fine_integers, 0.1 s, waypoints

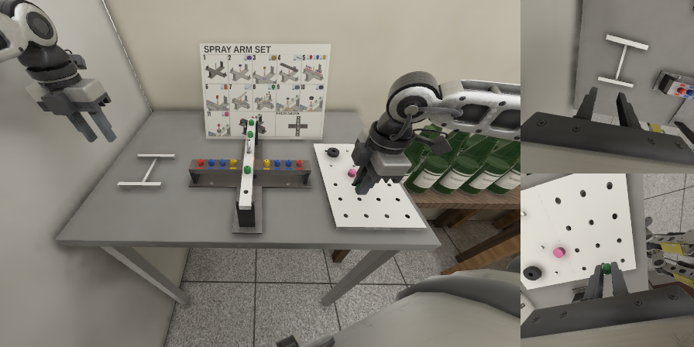R 308 -343 74, 0 -1 -100, -94 35 0, 15. L 599 194 148, -1 0 -100, -35 -93 0, 36. Base. Head -20 46. Camera 115 -28 418, 65 -24 -72, -34 -94 0
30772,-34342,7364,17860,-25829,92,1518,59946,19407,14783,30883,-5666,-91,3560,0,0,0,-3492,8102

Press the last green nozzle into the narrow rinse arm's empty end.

33594,-22682,9987,17914,-25857,33,0,59909,19387,14790,30942,-5548,-61,3560,-15,0,7,-3426,8064
